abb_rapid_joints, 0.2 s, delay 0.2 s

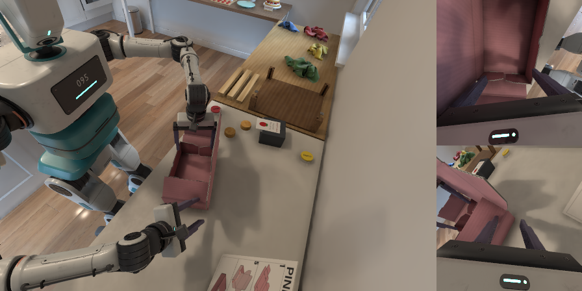R joints 62 57 -67 87 113 -52 -6, 573 -194 88, 32 70 -64, 43 -71 -56, 62. L joints 90 21 -90 86 92 -91 -4, 481 67 89, -3 0 -100, -94 -35 3, 128. Torso joints 362. Base. Camera 652 -439 740, -9 63 -77, 97 24 8
T_ROB_R: MoveAbsJ [61.7,57.2,-66.7,86.6,113.4,-51.7,-6.5], vmax, fine, tool0;
T_ROB_R: g_MoveTo 61.8;
T_ROB_L: MoveAbsJ [90.0,20.8,-89.9,86.0,91.7,-90.7,-4.3], vmax, fine, tool0;
T_ROB_L: g_MoveTo 128.0;
Set_torso [361.8];
Set_base [0.0,0.0,0.0];

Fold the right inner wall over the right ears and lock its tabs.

T_ROB_R: MoveAbsJ [65.6,55.3,-73.0,96.0,99.9,-42.9,9.2], vmax, fine, tool0;
T_ROB_R: g_MoveTo 61.9;
T_ROB_L: MoveAbsJ [88.9,20.8,-90.8,86.2,90.4,-89.2,-4.0], vmax, fine, tool0;
T_ROB_L: g_MoveTo 127.7;
